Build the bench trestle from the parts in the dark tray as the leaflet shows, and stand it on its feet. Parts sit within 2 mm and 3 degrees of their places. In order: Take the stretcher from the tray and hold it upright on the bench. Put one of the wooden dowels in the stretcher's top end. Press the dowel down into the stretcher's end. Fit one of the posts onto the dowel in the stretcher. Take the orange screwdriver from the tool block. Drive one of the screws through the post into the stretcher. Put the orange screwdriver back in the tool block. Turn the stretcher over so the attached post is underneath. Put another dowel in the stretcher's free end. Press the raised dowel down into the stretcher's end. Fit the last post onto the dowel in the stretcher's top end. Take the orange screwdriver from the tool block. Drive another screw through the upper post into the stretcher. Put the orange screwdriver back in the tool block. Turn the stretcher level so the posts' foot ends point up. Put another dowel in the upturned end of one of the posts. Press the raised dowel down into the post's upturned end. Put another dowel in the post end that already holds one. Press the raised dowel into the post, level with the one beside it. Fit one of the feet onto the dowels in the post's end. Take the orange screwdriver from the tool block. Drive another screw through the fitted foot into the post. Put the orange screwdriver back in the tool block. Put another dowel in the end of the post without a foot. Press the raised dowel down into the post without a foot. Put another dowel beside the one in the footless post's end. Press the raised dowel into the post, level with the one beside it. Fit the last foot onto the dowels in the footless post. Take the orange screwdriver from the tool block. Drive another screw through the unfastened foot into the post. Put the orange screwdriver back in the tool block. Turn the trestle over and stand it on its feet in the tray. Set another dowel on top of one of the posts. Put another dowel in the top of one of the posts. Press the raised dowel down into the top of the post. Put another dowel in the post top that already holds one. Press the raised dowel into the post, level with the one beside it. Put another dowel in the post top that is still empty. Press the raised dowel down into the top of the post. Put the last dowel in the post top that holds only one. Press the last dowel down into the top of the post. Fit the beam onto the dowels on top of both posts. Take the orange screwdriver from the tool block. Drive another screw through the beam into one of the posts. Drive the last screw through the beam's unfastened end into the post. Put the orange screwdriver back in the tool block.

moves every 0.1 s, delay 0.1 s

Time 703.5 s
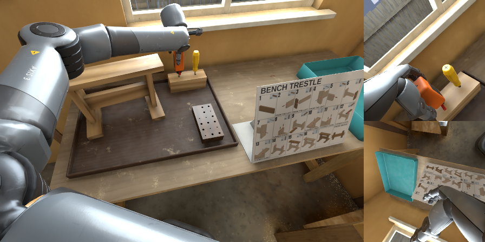C553 R641553341526500597500600500090t517493624i528599625m506600624r483601621e620522207 L493605424500600500508500400068t517495624i528409625m506412625r484412621e435543332

L500461499
L499468499
L500472496
L501475492
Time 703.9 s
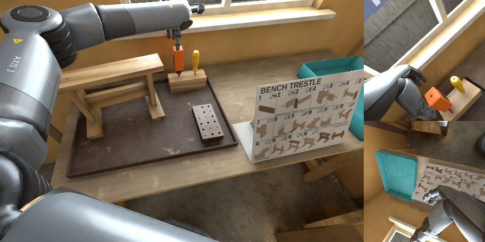C553 R641553341526500597500600500090t517493624i528599625m506600624r483601621e620522208 L493588425499600500508500400066t517495624i527412625m506412625r484412621e434536332

L503477485
L504481478e488488495
L505486473e486488494
L504491474e488491495
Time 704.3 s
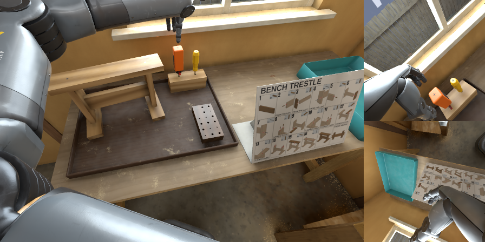C553 R641553341526500597500600500090t517493624i528599625m506600624r483601621e620522207 L494577418499600500508500400066t517495624i527412625m506412625r484412621e430531330

L502496484
L501499495
hold
hold
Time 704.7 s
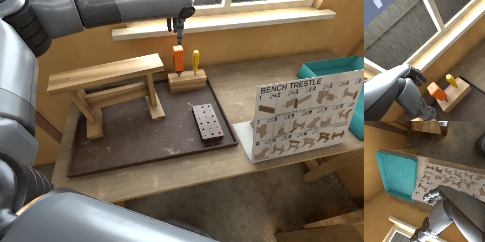C553 R641553341526500597500600500090t517493624i528599625m506600624r483601621e620522208 L495574411499600500509500400066t517495624i527412625m506412625r484412621e427529328

hold
hold
hold
hold
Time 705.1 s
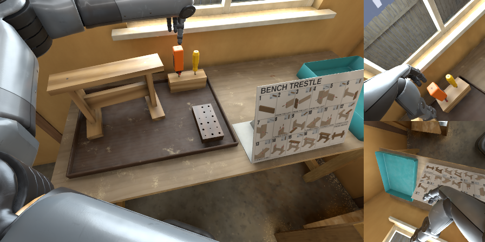C553 R641553341526500597500600500090t517493624i528599625m506600624r483601621e620522207 L495574411499600500508500400066t517495624i527412625m506412625r484412621e427529328

L500500500
hold
hold
hold
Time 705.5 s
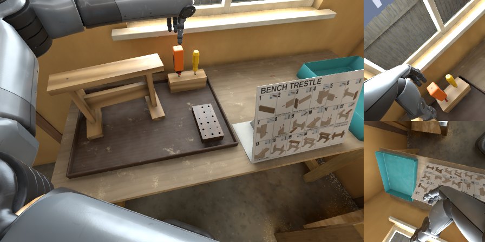C553 R641553341526500597500600500090t517493624i528599625m506600624r483601621e620522207 L495574411499600500508500400066t517495624i527412625m506412625r484412621e427529328

hold
hold
hold
hold
